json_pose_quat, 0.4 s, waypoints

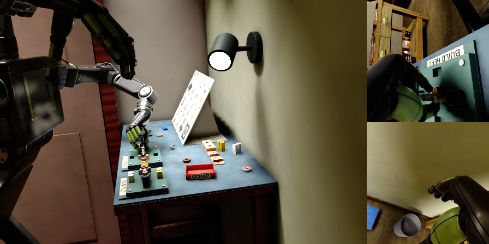R 442 -488 417, -1 0 -100, 100 0 -1, 96, tips 15 -12 123, 21 106 124, 4 106 125, -13 107 122, -28 104 102. L 347 219 50, 34 -36 -87, 72 69 -1, 8, tips 14 -30 125, 15 -63 126, 7 -44 68, -10 -42 60, -22 -41 55. Base. Camera 613 -960 459, -8 96 -26, 99 6 -8
{"right": {"position": [0.442, -0.488, 0.417], "rotation": [0.003, -0.707, -0.707, 0.004], "gripper": 0.096, "thumb": [0.015, -0.012, 0.123], "index": [0.021, 0.106, 0.124], "middle": [0.004, 0.106, 0.125], "ring": [-0.013, 0.107, 0.122], "little": [-0.028, 0.104, 0.102]}, "left": {"position": [0.347, 0.219, 0.050], "rotation": [0.234, 0.377, 0.890, -0.104], "gripper": 0.008, "thumb": [0.014, -0.030, 0.125], "index": [0.015, -0.063, 0.126], "middle": [0.007, -0.044, 0.068], "ring": [-0.010, -0.042, 0.060], "little": [-0.022, -0.041, 0.055]}, "base": [0.000, 0.000, 0.000]}

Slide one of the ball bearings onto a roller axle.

{"left": {"position": [0.349, 0.223, 0.070], "rotation": [0.222, 0.380, 0.893, -0.095], "thumb": [0.015, -0.031, 0.125], "index": [0.015, -0.064, 0.126], "middle": [0.007, -0.044, 0.071], "ring": [-0.010, -0.042, 0.063], "little": [-0.022, -0.041, 0.058]}}
